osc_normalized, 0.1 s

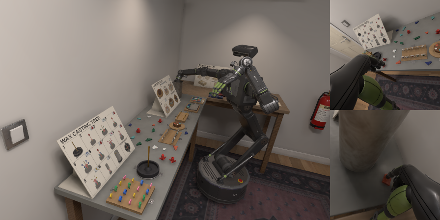R 378 -666 22, -9 10 -99, 92 40 -4, 69, tips 15 -12 123, 16 100 125, 6 43 74, -10 40 66, -21 39 59. L 427 390 360, 1 0 -100, -100 -1 -1, 96, tips 15 12 123, 21 -106 124, 4 -106 125, -13 -107 122, -28 -104 102. Base. Camera 1072 1429 736, -25 -88 -40, -97 24 7

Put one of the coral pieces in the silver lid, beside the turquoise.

[0.015, 0.005, 0.025, -0.001, -0.012, -0.002, -0.32, -0.003, 0.007, 0.004, 0.000, 0.000, 0.000, 0.000, 0.000, 0.000, 0.000, 0.000, 0.000, 0.000, 0.000, 0.000, 0.000, 0.000, 0.000, 0.000, 0.000, 0.000, -1.00, 0.000, 0.000, 0.000, 0.000, 0.000, 0.000, 0.000, 0.000, 0.000, 0.000, 0.000, 0.000, 0.000, 0.000, 0.000, 0.000, 0.000, 0.000]
